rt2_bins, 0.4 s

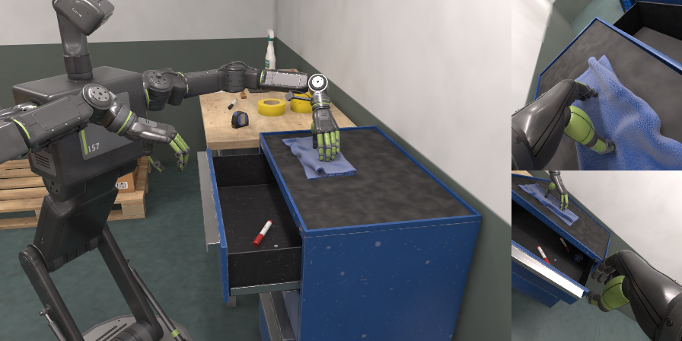R 332 -2 1119, 15 18 -97, 65 72 23, 25, tips 15 27 124, 21 67 125, 4 67 125, -12 67 121, -28 70 109. L 421 571 979, 3 -2 -100, -69 73 -3, 95, tips 16 8 123, 21 -97 126, 4 -106 125, -12 -106 122, -28 -105 102. Camera 1060 -658 1560, -53 73 -43, 81 59 0

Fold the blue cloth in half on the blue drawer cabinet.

0 128 128 128 128 128 128 189 128 128 128 128 128 128 128 128 128 128 128 128 128 128 128 141 116 148 132 133 131 94 127 115 128 128 139 127 128 144 128 128 144 128 129 141 134
